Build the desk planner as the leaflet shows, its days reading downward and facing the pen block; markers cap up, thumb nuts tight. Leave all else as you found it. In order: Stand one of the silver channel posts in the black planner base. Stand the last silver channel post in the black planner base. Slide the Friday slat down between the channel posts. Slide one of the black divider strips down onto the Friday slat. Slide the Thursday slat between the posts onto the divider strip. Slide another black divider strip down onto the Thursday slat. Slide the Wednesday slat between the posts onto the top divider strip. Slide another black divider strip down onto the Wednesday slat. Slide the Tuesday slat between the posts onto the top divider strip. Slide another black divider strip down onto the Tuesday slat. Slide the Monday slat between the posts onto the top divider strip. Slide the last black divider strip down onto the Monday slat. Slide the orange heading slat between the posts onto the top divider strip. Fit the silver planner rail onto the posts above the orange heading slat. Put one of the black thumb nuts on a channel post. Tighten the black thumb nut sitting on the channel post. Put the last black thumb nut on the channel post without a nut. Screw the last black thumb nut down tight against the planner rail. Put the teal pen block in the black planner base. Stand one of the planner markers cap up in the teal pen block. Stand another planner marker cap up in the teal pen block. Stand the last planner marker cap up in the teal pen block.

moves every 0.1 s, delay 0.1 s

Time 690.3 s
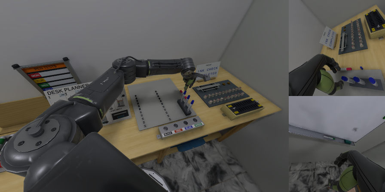C548 R697560228500600498593499464046t515516624i524577626m507577626r490540566l478539560e625547189 L571615376500600500431500428029t515475624i524431625m506431625r490460566l478461560e478561341 E534548

L498517501499500500500
L499517500
L499517500e505506497
L498516500
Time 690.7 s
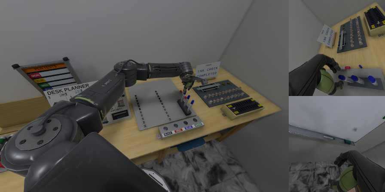C548 R697560228500600498593499464046t515516624i524577626m507577626r490540566l478539560e625547189 L571623376500600499431499428029t515475624i524431625m506431625r490460566l478461560e479565340 E534548

L498515499
L498515499
L499512500
L499510499
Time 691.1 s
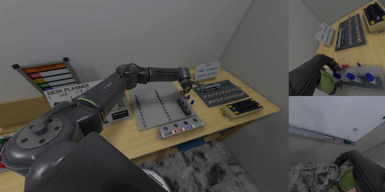C548 R697560228500600498593499464046t515516624i524577626m507577626r490540566l478539560e625547189 L571630376500600499431499428029t515475624i524431625m506431625r490460566l478461560e480568339 E534548

L498505499
hold
hold
hold
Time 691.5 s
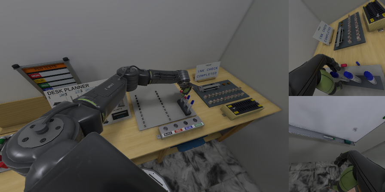C548 R697560228500600498593499464046t515516624i524577626m507577626r490540566l478539560e625547189 L571633376500600499431499428029t515475624i524431625m506431625r490460566l478461560e480569339 E534548

Lt500495500i500505500m500505500
hold
Lt500495500i500506500m500505500
Lt500496500i500506500m500505500
Lt500496500i500506500m500505500
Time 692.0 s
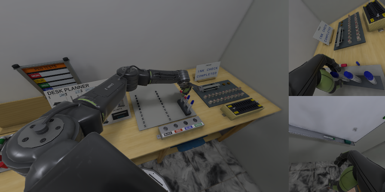C548 R697560228500600498593499464046t515516624i524577626m507577626r490540566l478539560e625547189 L571633376500600499431499428020t515470624i524436626m506435625r490460566l478461560e480569339 E534548

Lt500496500i500506500m500505500
Lt500496500i500506500m500505500
Lt500501500i500506500m500505500
Lt500499499i500502499m500501499
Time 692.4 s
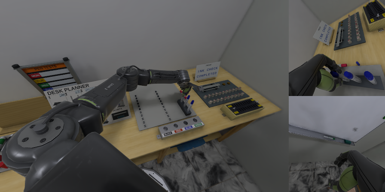C548 R697560228500600498593499464046t515516624i524577626m507577626r490540566l478539560e625547189 L571633376500600499431499428010t515467625i524443626m506441626r490460566l478461560e480569339 E534548

Lt501492497i499503498m500502498r500500499l501500499
Lt502485496i499504498m500503498r500500497l501500497
Lt502483495i498506497m500506497
Lt502485496i498507498r500500497l501500497
